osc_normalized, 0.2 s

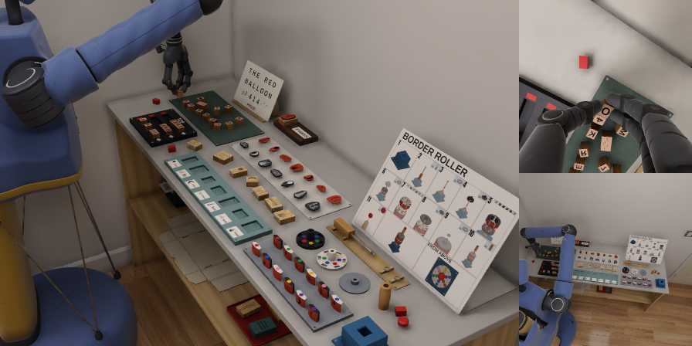R 566 319 62, 0 0 -100, 80 60 0, 9, tips 0 -17 176, 15 10 176, -15 18 178. Base. Camera 147 -1937 1065, 27 81 -52, 95 -32 0

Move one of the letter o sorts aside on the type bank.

[-0.023, -0.013, 0.018, 0.003, -0.001, 0.183, 1.00, 0.000, 0.000, 0.000, 0.000, 0.000, 0.000, 0.000, 0.000, 0.000, 0.000, 0.000, 0.000]
